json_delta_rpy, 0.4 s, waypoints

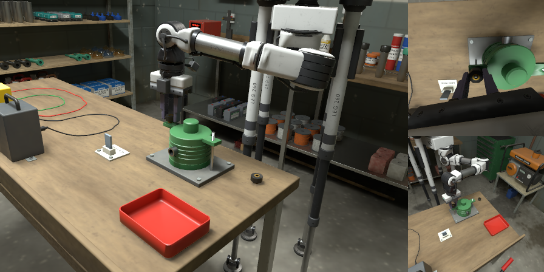R 609 -291 125, 0 0 -100, 17 98 0, 30. Base. Camera 1417 101 455, -86 -31 -40, -35 93 5

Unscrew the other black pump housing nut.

{"arm": {"position": {"x": 0.0, "y": 0.0, "z": -0.1}, "rotation": {"roll": 0.0, "pitch": 0.0, "yaw": 53.5}, "grip": 0.20}, "base": {"forward": -0.1, "left": 0.2, "turn_left": 0.0}}
